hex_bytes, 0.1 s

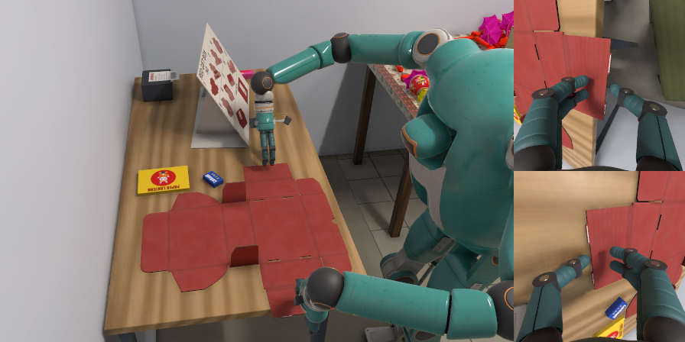R 29 889 1178, 6 89 -46, 12 -46 -88, 28, tips 0 -23 145, 12 23 146, -12 23 146. L 107 895 637, -6 89 46, 13 46 -88, 30, tips 0 24 146, 12 -23 147, -12 -23 147. Base. Camera 915, 0 62 78, 100 0 0

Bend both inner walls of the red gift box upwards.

80681D817800800800C2A8008008008008008008008008008057D2817800800800C24800800800800800800800800800800800800
